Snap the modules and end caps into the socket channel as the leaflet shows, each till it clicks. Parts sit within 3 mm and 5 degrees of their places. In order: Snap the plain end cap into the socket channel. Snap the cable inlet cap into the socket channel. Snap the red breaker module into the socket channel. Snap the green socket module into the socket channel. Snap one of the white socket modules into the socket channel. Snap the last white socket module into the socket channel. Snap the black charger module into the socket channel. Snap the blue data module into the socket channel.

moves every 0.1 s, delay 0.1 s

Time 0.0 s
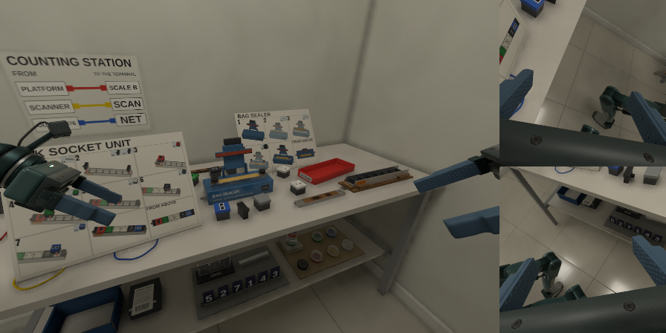C525 R563540305427562528541508591110e633560247 L437557326572565522548476416110e376566258

hold
R500498500 L500498500
R500493500e500493500 L500493500e500493500
R500486500e500486500 L500486500e500486500
R500480500e500480500 L500480500e500480500
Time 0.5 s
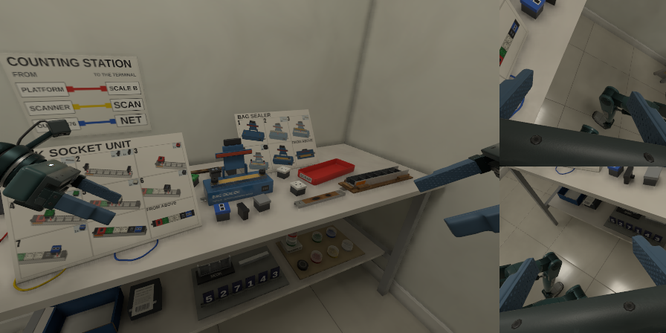C525 R563539305427562528541508591110e633560247 L437556326572565522548476416110e376567258

R500475500e501475500 L500475500e500477502
R500476500e501475500 L500476500e501478502
R500477500e500477500 L500477500e501479501
R500479500e500479500 L500479500e500478500
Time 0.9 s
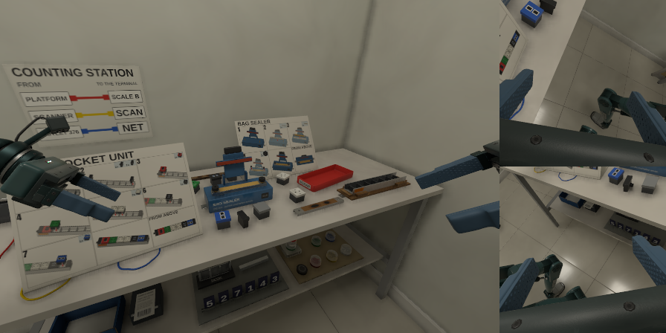C525 R563538305427562528541508591110e634559247 L437555326572565522548476416110e376566259

R500479500e500479500 L500479500e500479500
R500479500e500479500 L500479500e500480500
R500479500e500479500 L500479500e500479500
R500480500e500480500 L500480500e500479499
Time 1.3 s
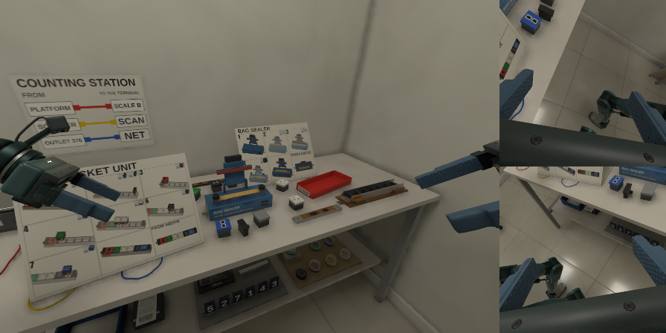C525 R563538305427562528541508591110e634559247 L437555326572565522548476416110e376566259

R500478500e500479500 L500479500e500478500
R500479500e500479500 L500479500e500479500
R500480500e500480500 L500480500e500480500
R500482500e500482500 L500482500e500480499
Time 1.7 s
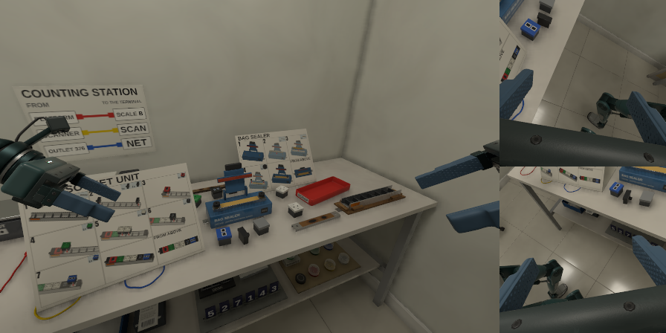C525 R563538305427562528541508591110e634559247 L437555326572565522548476416110e376566259

R500485500e499486500 L500485500e499481497
R500491500e499492500 L500491500e499487497
hold
hold
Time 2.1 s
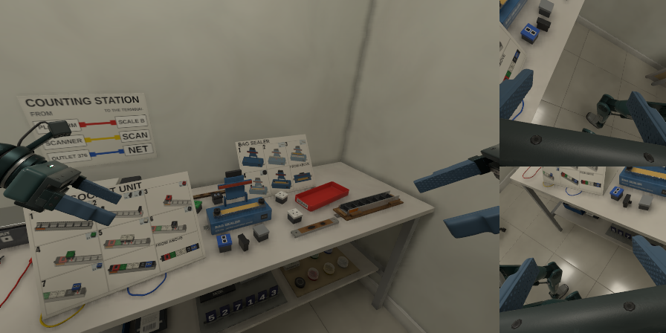C525 R563540305427562528541508591110e633560247 L437557326572565522548476416110e376566258

hold
hold
hold
B501500502
R500500500 B502499507
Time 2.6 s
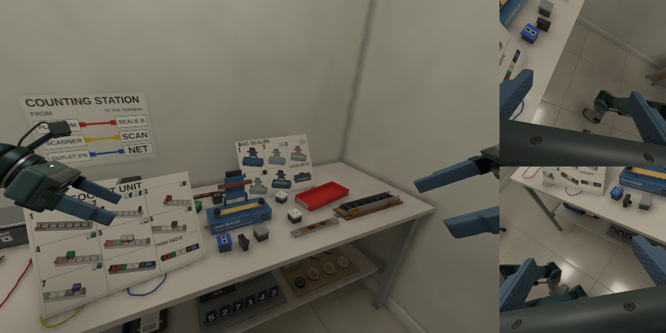C525 R563540305427562528541508591110e633560247 L437557326572565522548476416110e376566258

B505497514
B507495522
B510494530
B513493537
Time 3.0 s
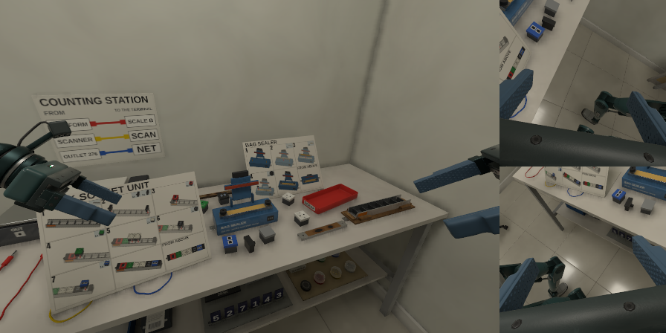C525 R563540305427562528541508591110e633560245 L437557326572565522548476416110e376566259

B515492544
B517491551
B519490557
B522489563
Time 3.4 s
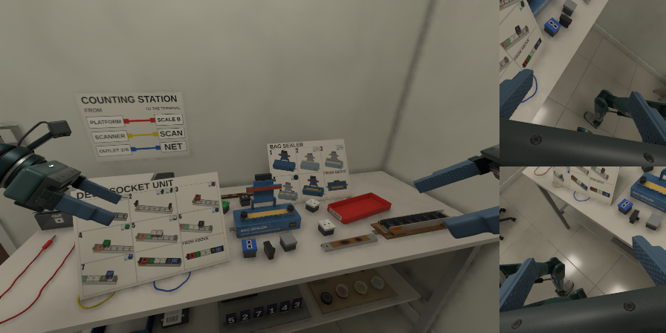C525 R563540305427562528541508591110e633560243 L437557326572565522548476416110e376566259

B524488568
B525487573
B526486576
B528486580
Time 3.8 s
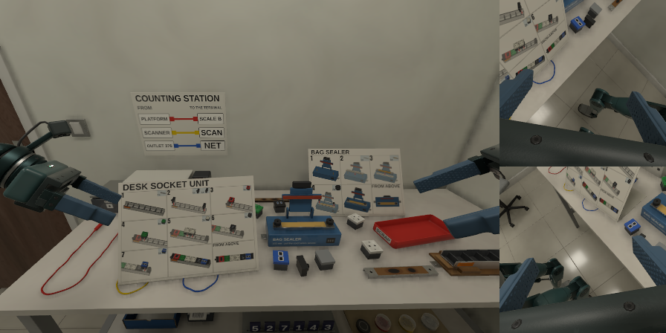C525 R563540305427562528541508591110e633560242 L437557326572565522548476416110e376566260

B529486583
B529486585
B530485587
B530485587
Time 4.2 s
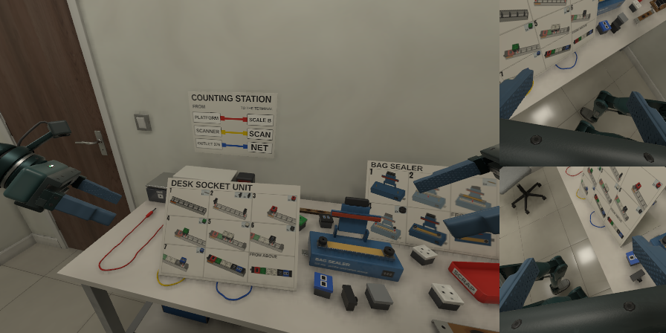C525 R563540305427562528541508591110e633560241 L437557326572565522548476416110e376566260

B530485587
B530485586
B529485585
B529486583
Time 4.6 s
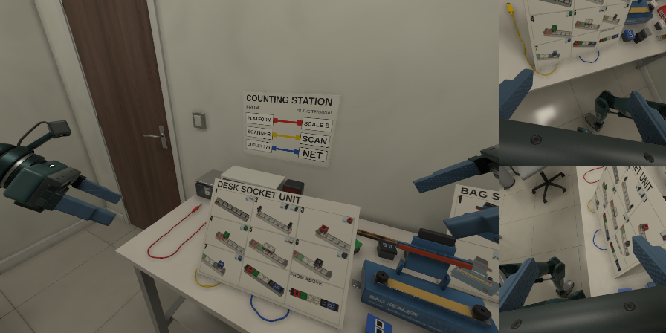C525 R563540305427562528541508591110e633560242 L437557326572565522548476416110e376566260

B528486580
B527486576
B525487573
B523488568
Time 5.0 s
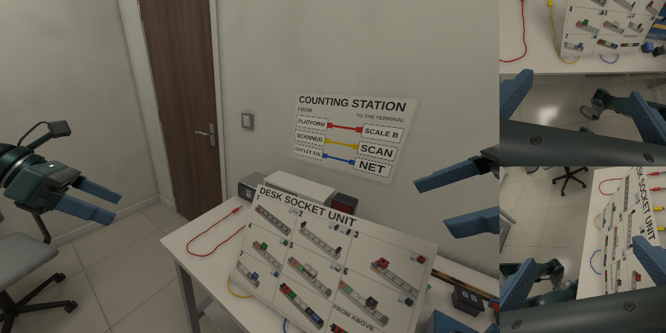C525 R563540305427562528541508591110e633560242 L437557326572565522548476416110e376566260

B521489563
B519490557
B517491550
B515492544
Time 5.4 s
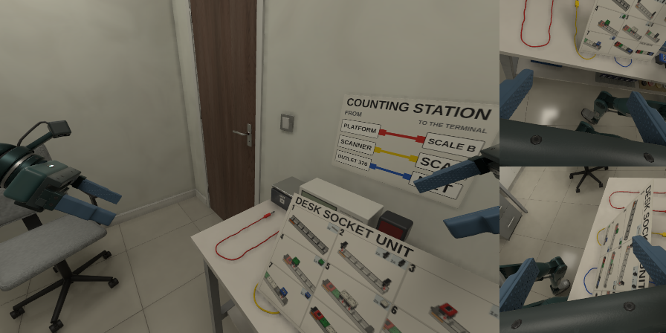C525 R563540305427562528541508591110e633560244 L437557326572565522548476416110e376566259

B513493537
B510494530
B507496522
B505497515
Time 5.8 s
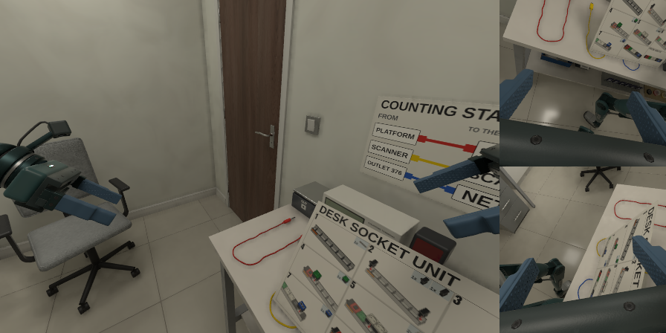C525 R563540305427562528541508591110e633560245 L437557326572565522548476416110e376566258

hold
hold
hold
hold
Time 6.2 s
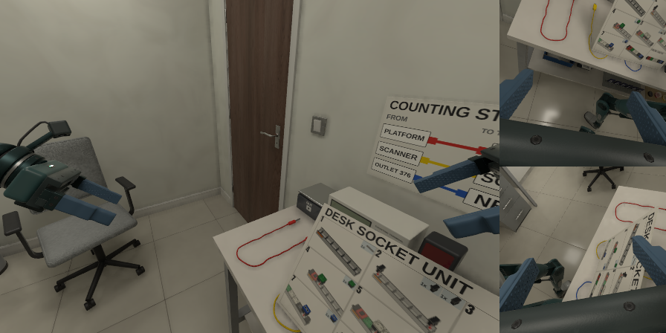C525 R563540305427562528541508591110e633560247 L437557326572565522548476416110e376566258

hold
R503503504499502499494
R507507508499505497500
R513512514498508494494
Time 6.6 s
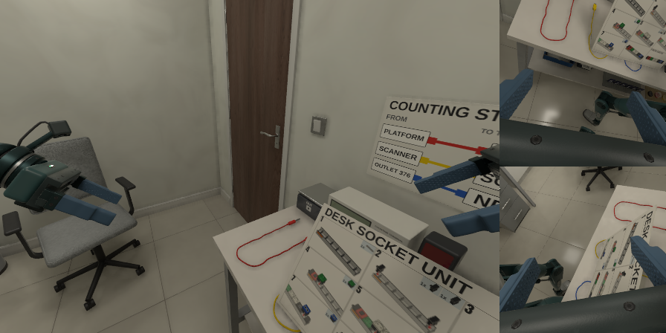C525 R563540306428563529543508590104e633560247 L437557326572565522548476416110e376566258

R517516519497511492494
R520519523496514491494
R522520524495515491494
R523520524494516491494
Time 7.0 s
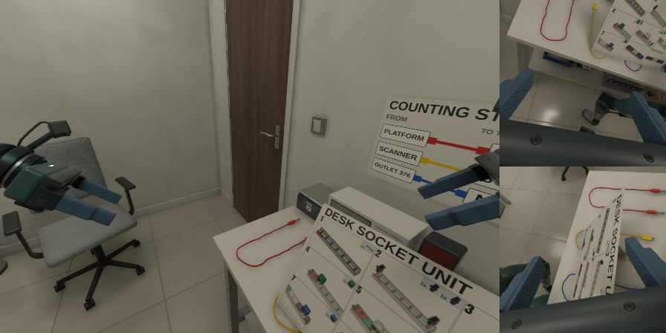C525 R571547314441572537558506581092e634558247 L437557326572565522548476416110e376566258

R524520524494516491494
R524521523495516492494
R523524523495516493494
R524529523494517493494
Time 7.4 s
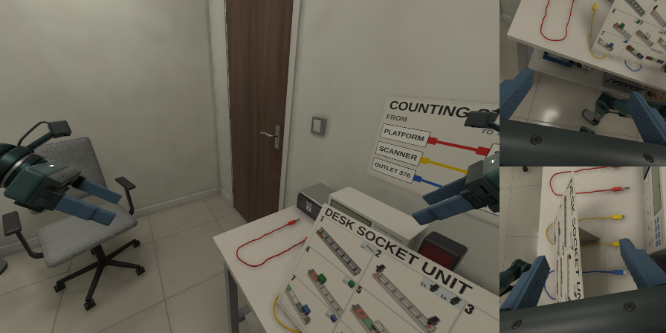C525 R580556324459581542576505565080e634553247 L437557326572565522548476416110e376566258

R524533522493516493494
R523539521493516494494
R522544520493516495494
R521548517493516495494
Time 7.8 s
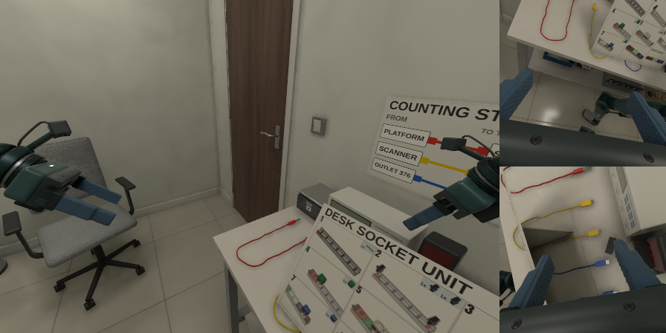C525 R590571334476588541589503545068e634547247 L437557326572565522548476416110e376566258

R519550515493515496494
R514550511494514497494
R511548508495513497494e495483515
R508542505497511498494e495490515
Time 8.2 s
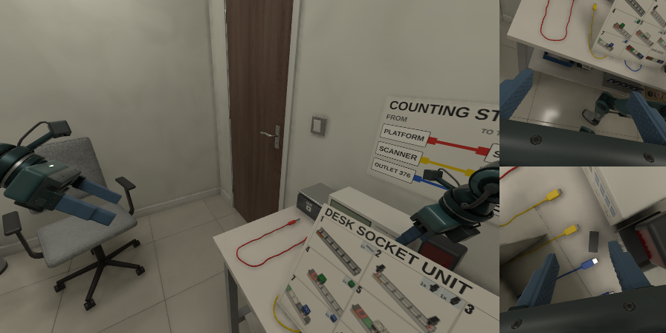C525 R597592340489593535597502525056e633538251 L437557326572565522548476416110e376566258

R505535503498509499494
R503529501499507500494
R502525500499506500494
R501523500499505499494
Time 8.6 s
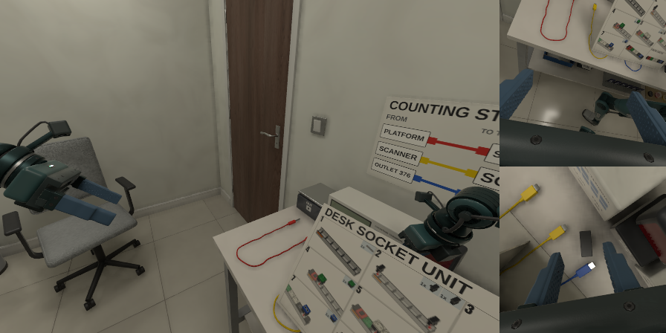C525 R599606341495594533599501512044e631534256 L437557326572565522548476416110e376566258

R500522500499505499494
R500524499500505500494
R500524498500505500500
R500522497500504500500
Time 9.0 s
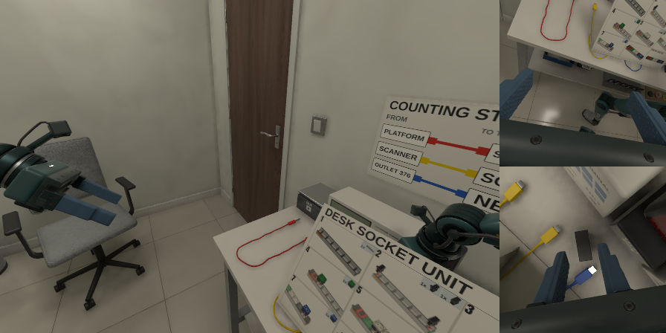C525 R600616341498595532600500505034e629532261 L437557326572565522548476416110e376566258

R499516498500503500500
R499509498501502500500
R500503499
hold
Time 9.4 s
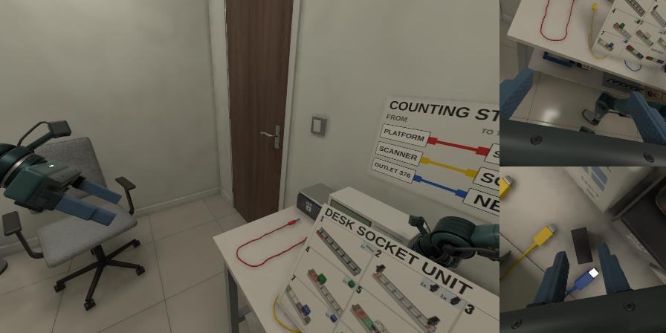C525 R599622340500594533600500501034e628532264 L437557326572565522548476416110e376566258

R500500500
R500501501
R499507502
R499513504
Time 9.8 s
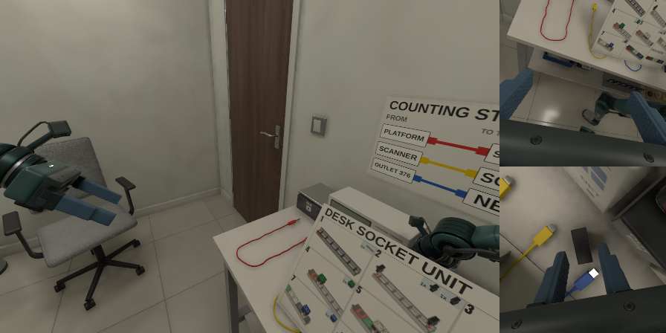C525 R599622340500594533600500501034e628532264 L437557326572565522548476416110e376566258

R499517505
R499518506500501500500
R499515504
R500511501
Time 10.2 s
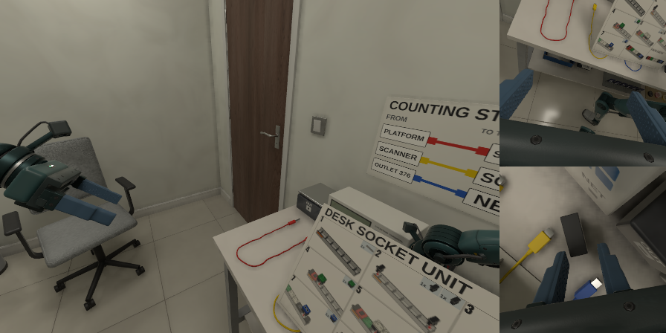C525 R599629343500595533600500500034e625532270 L437557326572565522548476416110e376566258

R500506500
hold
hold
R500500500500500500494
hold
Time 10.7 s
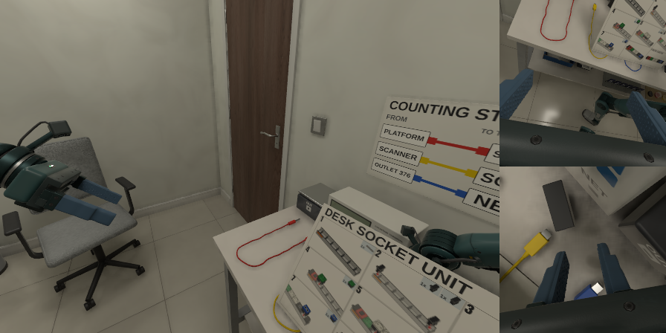C525 R599631343500594533600500499034e624532272 L437557326572565522548476416110e376566258

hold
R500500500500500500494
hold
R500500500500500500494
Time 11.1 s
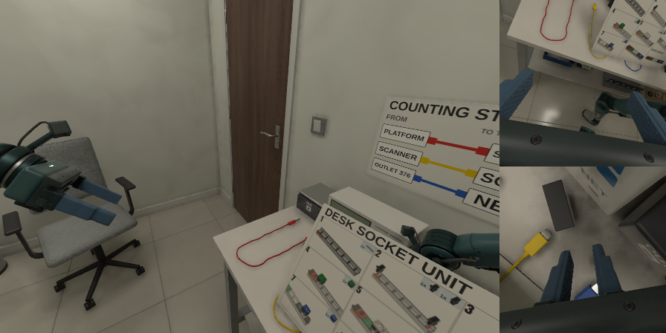C525 R599632343500595533600500499022e624532272 L437557326572565522548476416110e376566258

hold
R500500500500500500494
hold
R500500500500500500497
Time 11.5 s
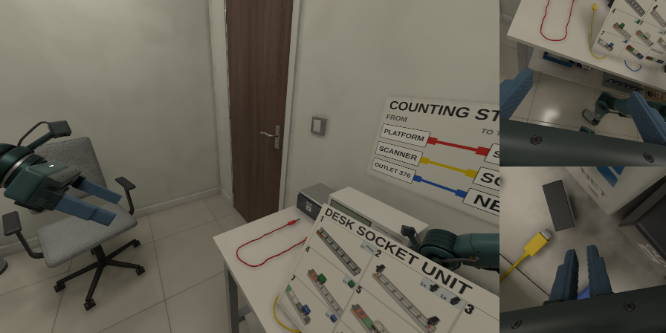C525 R599632343500595533600500499010e624532272 L437557326572565522548476416110e376566258

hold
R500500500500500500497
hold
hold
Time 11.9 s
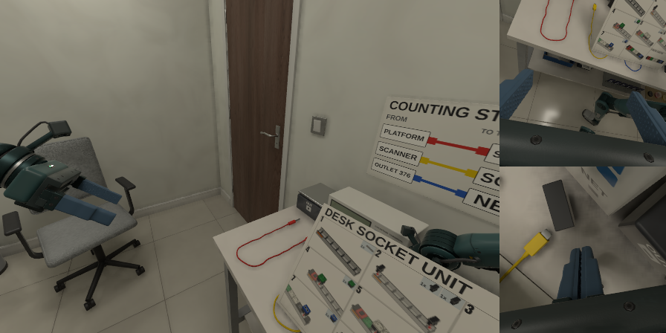C525 R599632343500595533600500499000e624532272 L437557326572565522548476416110e376566258

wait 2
R500494503500500500532
R499488506501500500500
R498487513505499500500
R497490517510498500500
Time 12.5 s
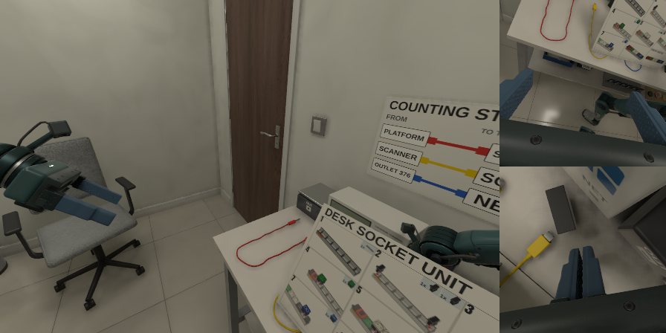C525 R599629344500594533600500500008e624532272 L437557326572565522548476416110e376566258

R496494520514498500500
R494497520515498500500
R494499518514498501500e501507501
R495499515513499501500e501509501
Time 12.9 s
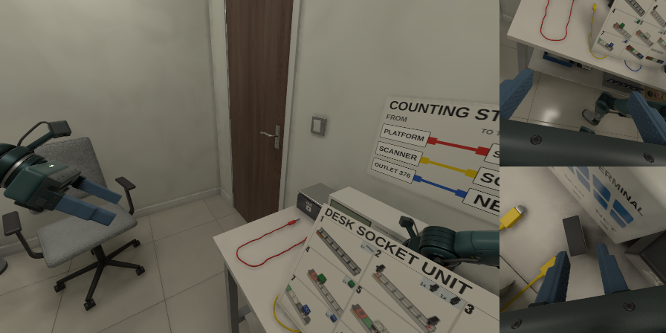C525 R597626352499587549600500502032e625533272 L437557326572565522548476416110e376566258

R497499511509499500500e502508499
R498500507506499500500e501506500
hold
hold
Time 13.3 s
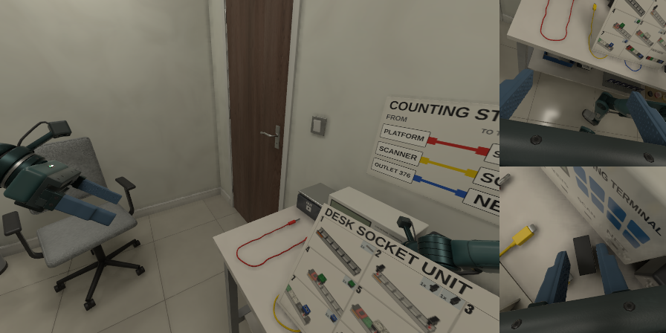C525 R596626357498579561600500504032e625536272 L437557326572565522548476416110e376566258

hold
R501504501
R500509503e496503508
R500512502e495501509
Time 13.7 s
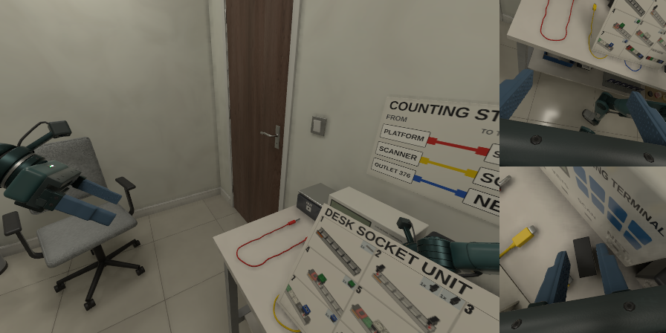C525 R596627357498579561600500504032e625536272 L437557326572565522548476416110e376566258

R500510501e496501507
R500506500500499500500e498502504
Re499501502
hold
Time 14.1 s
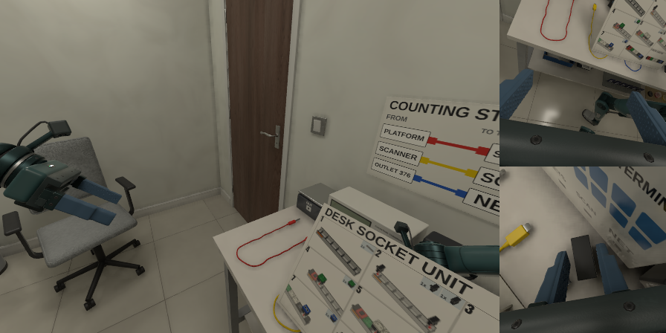C525 R596631358497579561600500504032e624537275 L437557326572565522548476416110e376566258

R500500500500500500494
hold
R500500500500500500494
hold
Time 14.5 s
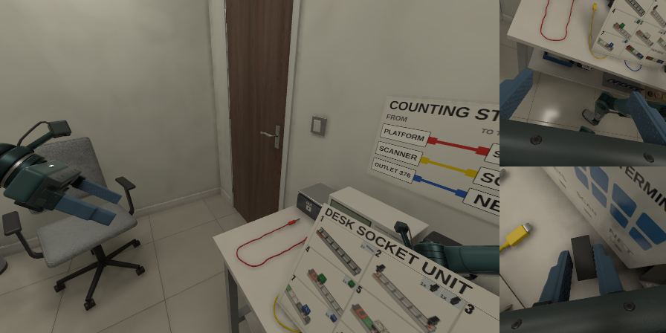C525 R596630358497579561600500505022e624537275 L437557326572565522548476416110e376566258

R500500500500500500494
hold
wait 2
R501494498500501500504
R501488497499502500500
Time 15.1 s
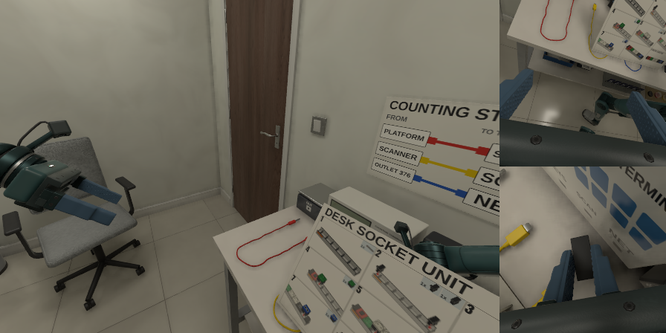C525 R596630358497579561600500505020e624537275 L437557326572565522548476416110e376566258

R502489496497504500500
R503495495494507500500
R505499493491511500500
R507496490489513500500
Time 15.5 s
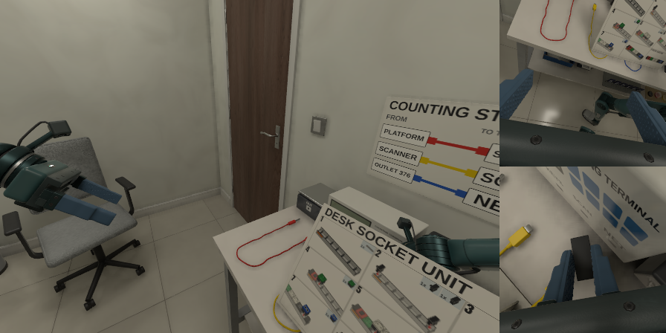C525 R596627356501581558600500499020e623533275 L437557326572565522548476416110e376566258

R510482486490514501500
R511467483491512501500e500474486
R511460482493510501500e505476477
R510462483495507501500e508483473
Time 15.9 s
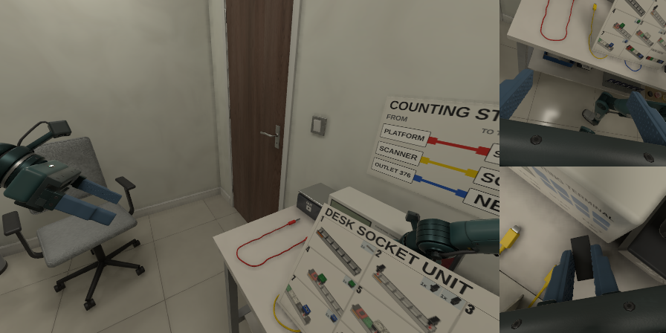C525 R600620350509589545598500480020e621524274 L437557326572565522548476416110e376566258

R511470482497504501500
R513477478497503500500
R516483471e511497465
R520487465499501500500e507490461
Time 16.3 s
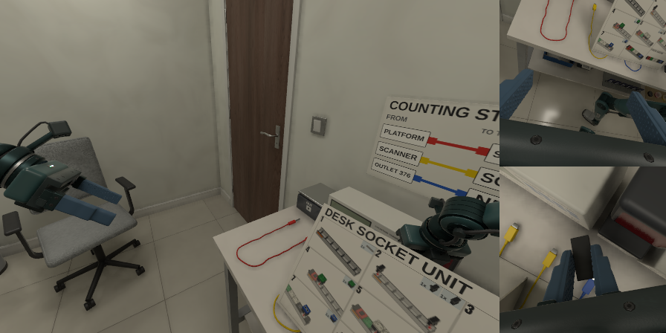C525 R605607342511591539596500473020e626520261 L437557326572565522548476416110e376566258

R524488462e501480459
R528487460
R533486460
R537486462500501499500
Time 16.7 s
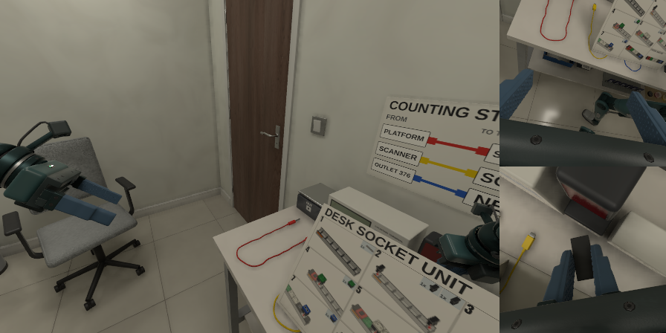C525 R614601327511592539596500472020e627512244 L437557326572565522548476416110e376566258

R541487466501502499500
R544487470502502499500
R546487472502501499500
R547487473502501499500
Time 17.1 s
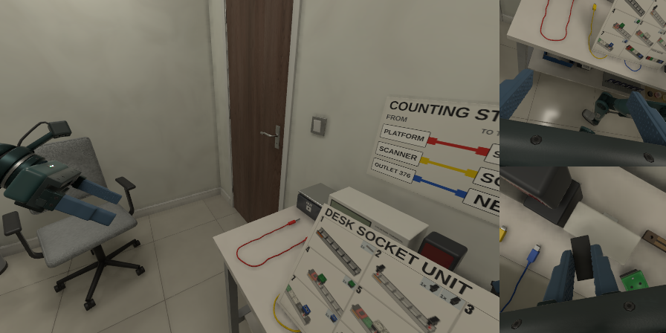C525 R631596313512591540595500470020e622504228 L437557326572565522548476416110e376566258

R547487473502501499500
R546487473501501499500
R542488475501501499500
R537489479501502499500
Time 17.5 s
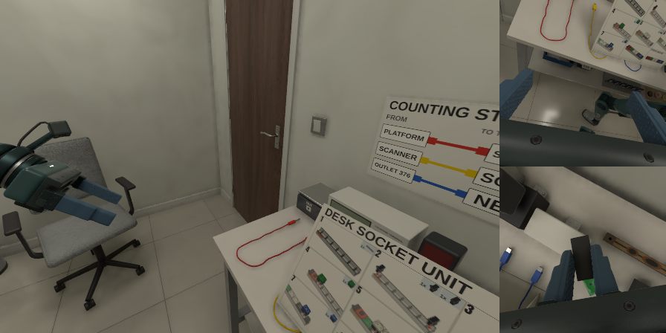C525 R650590301513589543595501469020e621507214 L437557326572565522548476416110e376566258

R527492484
R518495489500501499500
R509497495
hold
